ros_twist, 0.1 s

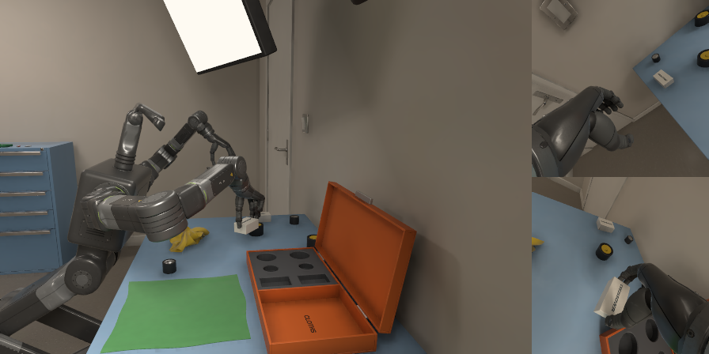R 515 -129 896, 0 0 -100, 60 80 0, 71, tips 15 3 125, 23 89 125, 6 89 125, -10 42 56, -22 42 51. L 430 375 1014, 0 0 -100, -100 0 0, 57, tips 15 -11 124, 21 -82 126, 4 -83 125, -12 -84 122, -27 -85 109. Base. Camera 448 -1267 1267, 11 98 -19, 99 -11 0

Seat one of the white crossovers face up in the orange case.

right_twist: {linear: {x: 0.130, y: -0.210, z: 0.001}, angular: {x: 0.00, y: -0.03, z: -0.67}}
right_gripper: {position: 0.056}
right_thumb: {thumb_x: 0.000, thumb_y: 0.000, thumb_z: 0.000}
right_index: {index_x: 0.000, index_y: 0.000, index_z: 0.000}
right_middle: {middle_x: 0.000, middle_y: 0.000, middle_z: 0.000}
right_ring: {ring_x: 0.000, ring_y: 0.000, ring_z: 0.000}
right_little: {little_x: 0.000, little_y: 0.000, little_z: 0.000}
left_twist: {linear: {x: 0.000, y: 0.000, z: 0.000}, angular: {x: 0.00, y: 0.00, z: 0.00}}
left_gripper: {position: 0.057}
left_thumb: {thumb_x: 0.000, thumb_y: 0.000, thumb_z: 0.000}
left_index: {index_x: 0.000, index_y: 0.000, index_z: 0.000}
left_middle: {middle_x: 0.000, middle_y: 0.000, middle_z: 0.000}
left_ring: {ring_x: 0.000, ring_y: 0.000, ring_z: 0.000}
left_little: {little_x: 0.000, little_y: 0.000, little_z: 0.000}
cmd_vel: {linear: {x: 0.000, y: 0.000}, angular: {z: 0.00}}
